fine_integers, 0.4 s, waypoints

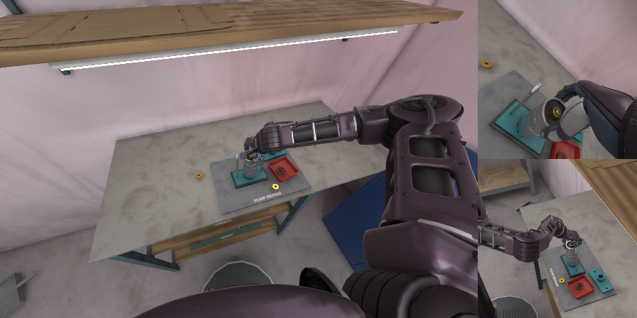R 501 -104 1055, 0 0 -100, 98 19 0, 52, tips 13 7 105, 20 71 105, 5 72 105, -8 35 47, -18 35 42. Base. Head -7 52. Camera 126 -12 1522, 62 -7 -78, -12 -99 0
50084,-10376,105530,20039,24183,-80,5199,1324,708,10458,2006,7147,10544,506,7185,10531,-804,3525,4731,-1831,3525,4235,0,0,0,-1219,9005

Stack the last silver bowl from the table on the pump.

50037,-10385,105389,20050,24193,-106,6779,1324,-104,10458,2019,7974,10488,505,8018,10483,-804,3525,4831,-1831,3375,4485,-4,-2,-2,-1216,9006
